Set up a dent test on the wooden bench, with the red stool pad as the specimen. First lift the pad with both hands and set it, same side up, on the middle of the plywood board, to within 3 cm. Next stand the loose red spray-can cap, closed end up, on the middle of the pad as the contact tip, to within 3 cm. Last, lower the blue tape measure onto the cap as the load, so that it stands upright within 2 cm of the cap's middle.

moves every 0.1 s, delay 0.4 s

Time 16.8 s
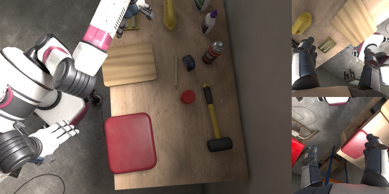C581 R425678239500600500566500575126t500425645i523574647m500574647r477574647e364644195 L488687355500600500434500424126t500576645i523426647m500426647r477426647e449647288

hold
R502502499502502498500 L504501494499502501500
R505505498504505495500 L510503484497505503500
R509508495507507492500 L516506472495507505500
R513511494509508490500 L522508462493508506500e505509494
R515513493509509489500 L525509455493509506500e506511493
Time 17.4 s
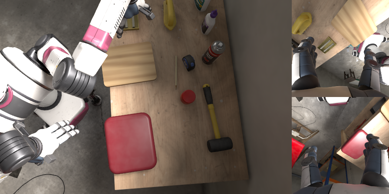C581 R425678239500600500566500575126t500425645i523574647m500574647r477574647e364644195 L488687355500600500434500425126t500576645i523426647m500426647r477426647e449647288

R515515493509510489500 L526510453493509506500e503507495
R515515494510509489500 L524510452493509506500e500502498
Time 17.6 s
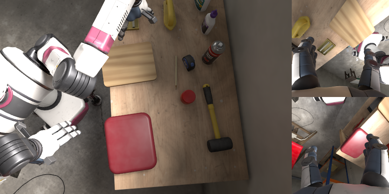C581 R427679239505600504569494572126t500425645i523574647m500574647r477574647e363645193 L490687350497600497431496428126t500576645i523426647m500426647r477426647e449647287

R515513494510509488500 L523510451492509505500e500498502
R515514494509509488500 L521510451492509505500e501496505
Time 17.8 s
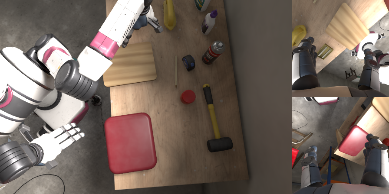C581 R430681238512599510572484567126t500425645i523574647m500574647r477574647e361646189 L495689342492599493427490432126t500576645i523426647m500426647r477426647e450649286

R515515494509510489500 L520510450492509506500e501493509
R515515494509510489500 L518510449492509506500e504497508
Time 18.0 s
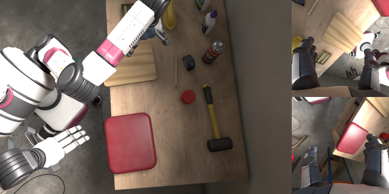C581 R433685236521597515575474561126t500425645i523574647m500574647r477574647e359649185 L501691332487599489424483438126t500576645i523426647m500426647r477426647e451651285

R515514494509509489500 L516510449492509505500e507499508
R516515493510509489500 L513511447492509505500e508502506
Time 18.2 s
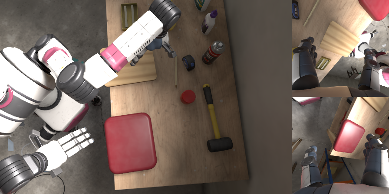C581 R437687235530593520576464553126t500425645i523574647m500574647r477574647e356652181 L505694322482597485420477444126t500576645i523426647m500426647r477426647e451651285

R515515494510509488500 L510511447492509505500e509501508
R514516495509510488500 L504511447492509506500e508504505
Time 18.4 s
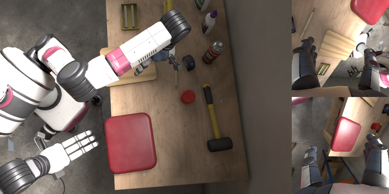C581 R440690234539589523577455545126t500425645i523574647m500574647r477574647e354655178 L509695311476595482418470451126t500576645i523426647m500426647r477426647e452650287

R514516495509510489500 L500510447492509506500e509504505
R513517495509509489500 L494511447492509506500e505504502
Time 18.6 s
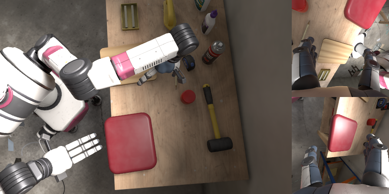C581 R444693233547584526576446537126t500425645i523574647m500574647r477574647e352658175 L512698300471593479416464458126t500576645i523426647m500426647r477426647e453650288

R512519495509509489500 L489511448492509505500e503504498
R511519495509509489500 L484511448492509505500e501505494
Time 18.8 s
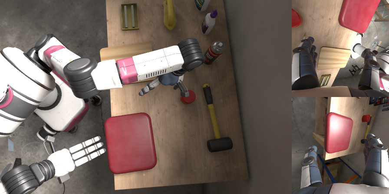C581 R447696232556578529573437528126t500425645i523574647m500574647r477574647e350661172 L514700289465591476416459466126t500576645i523426647m500426647r477426647e455651289

R510520496509510489500e497514492 L481512450492509506500e501507496
R509521497509510489500 L482516451493509506500e505508496
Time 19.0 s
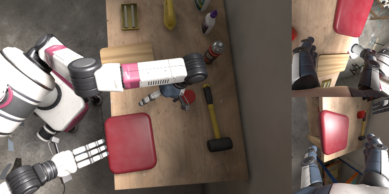C581 R450700231564571529569430518126t500425645i523574647m500574647r477574647e348663170 L513702278459588474416453474126t500576645i523426647m500426647r477426647e457652290

R507523498509509489500e502516493 L483522454493509506500e508513496
R505520498509508490500e503536487 L487526463493508506500
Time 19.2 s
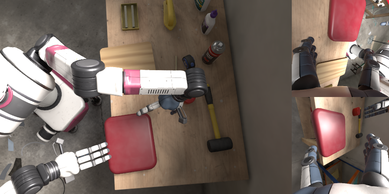C581 R453703230571564529565424509126t500425645i523574647m500574647r477574647e346665168 L510704268454585473416449482126t500576645i523426647m500426647r477426647e458653290

R501514501507507491500e504545486 L491526477494506505500
R500512499505505494500e504537490 L495524489496504503500
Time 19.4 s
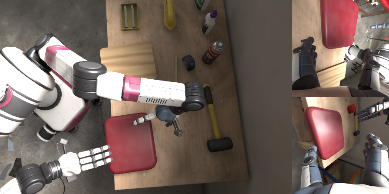C581 R455707229578556528559419500126t500425645i523574647m500574647r477574647e346668167 L506707257449581472417444491126t500576645i523426647m500426647r477426647e458654288

R502507499 L499517495
R501502500 L500507500
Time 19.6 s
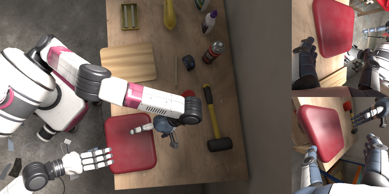C581 R457712228583549526552415491126t500425645i523574647m500574647r477574647e346672165 L503712247443577472420440499126t500576645i523426647m500426647r477426647e460657287

R499500501
hold
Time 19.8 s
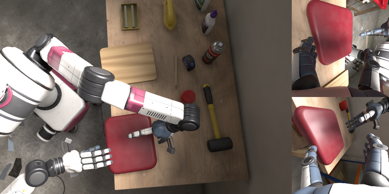C581 R456715229587543525547413484126t500425645i523574647m500574647r477574647e347681162 L501717244440575472422438504126t500576645i523426647m500426647r477426647e462661286

hold
hold
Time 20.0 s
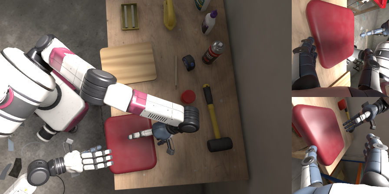C581 R457716229588541524546413483126t500425645i523574647m500574647r477574647e347685161 L501720243439574472422437505126t500576645i523426647m500426647r477426647e462663285

R500507500 L499507500
R501515500 L498515499
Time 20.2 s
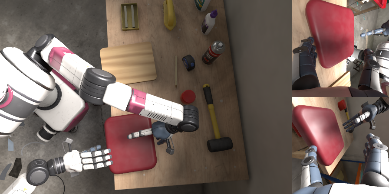C581 R457716229588541524545413483126t500425645i523574647m500574647r477574647e347685161 L501720243439574471422438506126t500576645i523426647m500426647r477426647e462663285

R503524499 L498525498
R503527500 L498527499
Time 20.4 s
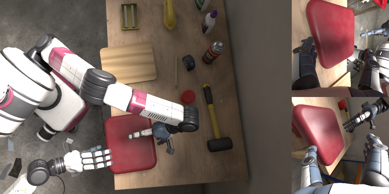C581 R457716229588541524546413483126t500425645i523574647m500574647r477574647e347685161 L501721243439574471422438505126t500576645i523426647m500426647r477426647e462663285

R501522500 L497522500
R501515500 L497514500
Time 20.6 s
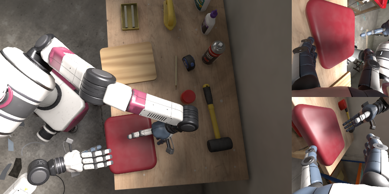C581 R457718229588541524546413483126t500425645i523574647m500574647r477574647e348686161 L501722243439574471422438505126t500576645i523426647m500426647r477426647e462663285

R504508500 L495508499
R508505501 L493505499
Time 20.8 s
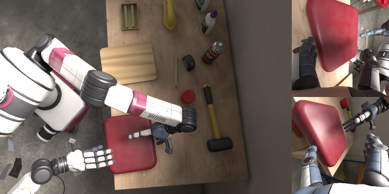C581 R458723228588541524546413483126t500425645i523574647m500574647r477574647e349690160 L500728243439574471422438505126t500576645i523426647m500426647r477426647e463664284

R509502501 L492502499
R508500501 L492500499
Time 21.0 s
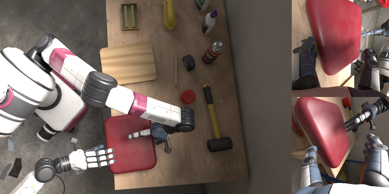C581 R458727229588541525546413483126t500425645i523574647m500574647r477574647e350694160 L500732243439574471422438505126t500576645i523426647m500426647r477426647e463666283

L494500499
hold
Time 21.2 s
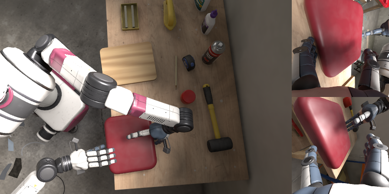C581 R459729229588541524546413483126t500425645i523574647m500574647r477574647e350696160 L499733243439574471422438505126t500576645i523426646m500426646r477426646e462666283

Rt500503502 Li500505502m500505502r500505502
Rt500504502 Li500506502m500506502r500506502
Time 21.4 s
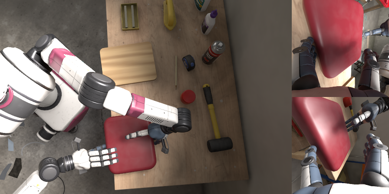C581 R461729229588541524546413483126t500423644i523574647m500574647r477574647e352696160 L497733243440574471422438505126t500576645i523424646m500424646r477424646e461665282

R502500500500501498500t500505502 Li500506503m500507503r500507503
R502500500t500506502 Li500506503m500507503r500507503
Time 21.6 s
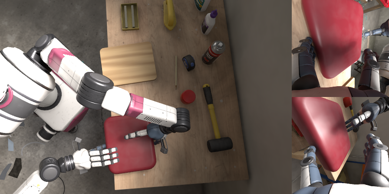C581 R461729229587542525547413483126t500422644i523574647m500574647r477574647e353695161 L497733243440575471421439505126t500576645i523422645m500422645r477422645e460664282

Rt500507503 Li500507503m500507503r500507503
Lm500507503r500508503
R503496500t500508504 L497497499i500507502m500508503r500508503
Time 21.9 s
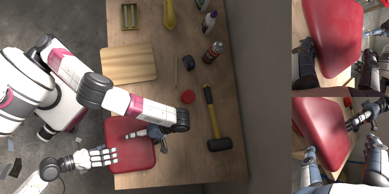C581 R461729229587542525547413483126t500421644i523574647m500574647r477574647e353695161 L497734243440575471421439505126t500576645i523423645m500423645r477423645e460663282

R504490500 L496490499i500507502r500508503
R504480502500499498500t500510504 L495480502499499502500i500508502m500508503r500508503
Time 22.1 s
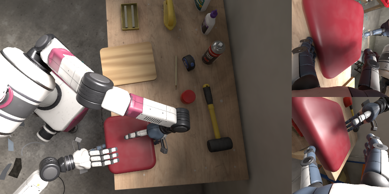C581 R461729229587542524547413483126t500421643i523574647m500574647r477574647e353696161 L497734243440575471421439505126t500576645i523423646m500423645r477423645e460663282

R504469506500497498500t500513505 L495470509499497501500i500507503m500508503r500509504e490482505
R504468515500496498500t500515506 L494470522500496501500i500507503e489476510
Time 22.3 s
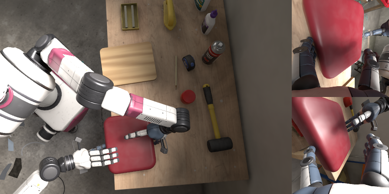C581 R461729229587542524547413483126t500421643i523574647m500574647r477574647e353695161 L497734243440575471421439505126t500576645i523424646m500424646r477424646e460663282

R504476527500494498500t500516507 L494478534500495502500i500507503m500509503r500510504e489475515
R504487537501493498500t500517507 L495489544500494502500i500508503e492476518
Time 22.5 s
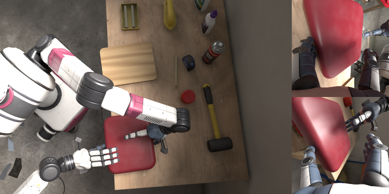C581 R461728229587543524547413483126t500419642i523574647m500574647r477574647e353694161 L497732243440575471421439505126t500576645i523425646m500424646r477424646e460663282

R505494540501493497500t500519507 L494496548500493502500i500508503e494479518
R504497541501494497500t500519507 L493498549500494502500i500508503m500509503r500511503e495482518
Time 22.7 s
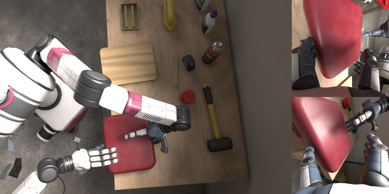C581 R461723230587543526548413484126t500418642i523574647m500574647r477574647e353689161 L496727244441575469421439503126t500576645i523425646m500424646r477424646e458659283

R504497542500494497500t500520507 L493499549499494502500e497485518
R505497542501493497500t500520507 L493499548499494502500i500509503m500510504e499486520
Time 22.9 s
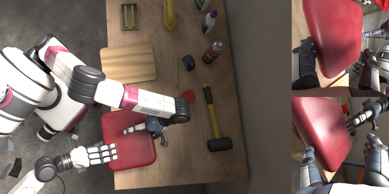C581 R461718235585543530548414486126t500418642i523574647m500574647r477574647e355684163 L496722251443575467421439500126t500576645i523425646m500424646r477424646e455653286

R505497542501493497500t500520507 L493499548500494502500r500511504
R505498542501494497500t500521507 L492499548500494502500r500512504
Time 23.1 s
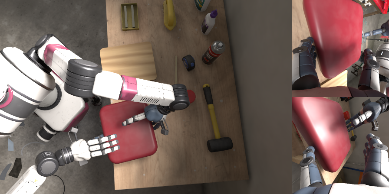C581 R462717243583543534549414489126t500419642i523574647m500574647r477574647e359683166 L495721261445575464421439495126t500576645i523425646m500425646r477424646e454649290

R506498543501494497500t500521507 L492500548500494502500m500511504
R506498543501493497500 L493500548499494503500i500509503r500512504e504496515
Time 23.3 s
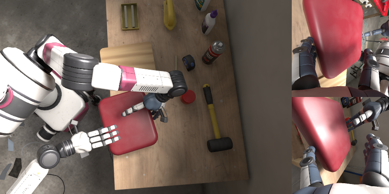C581 R462717252582543538550414491126t500421643i523574647m500574647r477574647e364683168 L495721271447575461421439491126t500576645i523425646m500425646r477425646e453645293

R506497543501493497500t500522507 L492500548499495503500e506500509
R506498542502494497500t500522507 L492500547499495502500i500510504r500513505e508503506
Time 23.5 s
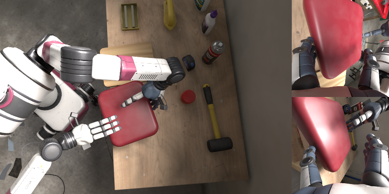C581 R462717260580543543550414494126t500422643i523574647m500574647r477574647e369682171 L494721281449575458421439487126t500576645i523425646m500425646r477425646e452642298

R506498543502494497500 L492500547500494502500m500512504e509504508
R506498543502494497500t500522507e526506525 L491500547500494503500e511504513
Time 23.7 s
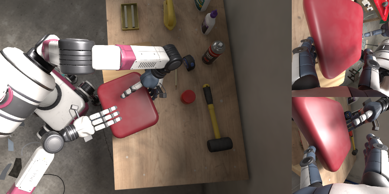C581 R462717269577543546550414497126t500422644i523574647m500574647r477574647e375682175 L493721291451575456422440483126t500576645i523425646m500425646r477425646e452640303

R507497543502493497500 L492500546499494503500e514507512
R507497545502493497500 L492499547498494503500r500514505e515506517
